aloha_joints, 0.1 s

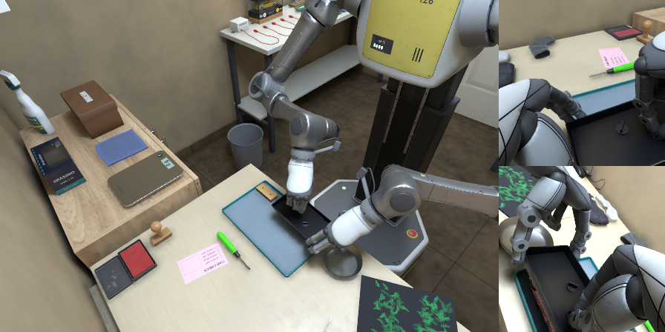R joints 32 24 -66 114 11 -75 47, 509 31 71, 3 -2 -100, 82 57 1, 0, tips 18 45 134, 18 58 135, 7 49 67, -11 46 61. L joints 11 40 -45 120 17 -57 71, 521 128 59, -4 -46 -89, -100 0 4, 82, tips 11 -2 134, 26 -100 135, 7 -100 135, -11 -47 60. Torso joints 768. Base. Camera 919 392 777, -40 -59 -70, -77 63 -8
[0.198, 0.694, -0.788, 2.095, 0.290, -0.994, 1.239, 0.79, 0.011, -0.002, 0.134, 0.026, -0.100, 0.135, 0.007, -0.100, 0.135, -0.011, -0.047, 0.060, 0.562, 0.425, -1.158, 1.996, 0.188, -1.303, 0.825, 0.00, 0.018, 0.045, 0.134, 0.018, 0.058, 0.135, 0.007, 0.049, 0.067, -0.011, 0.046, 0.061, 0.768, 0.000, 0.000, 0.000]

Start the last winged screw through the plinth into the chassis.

[0.197, 0.694, -0.787, 2.095, 0.289, -0.993, 1.240, 0.65, 0.011, -0.034, 0.132, 0.025, -0.085, 0.136, 0.007, -0.085, 0.134, -0.011, -0.046, 0.060, 0.563, 0.425, -1.159, 1.996, 0.188, -1.303, 0.824, 0.00, 0.017, 0.057, 0.129, 0.020, 0.046, 0.130, 0.007, 0.049, 0.067, -0.011, 0.046, 0.061, 0.768, 0.000, 0.000, 0.000]
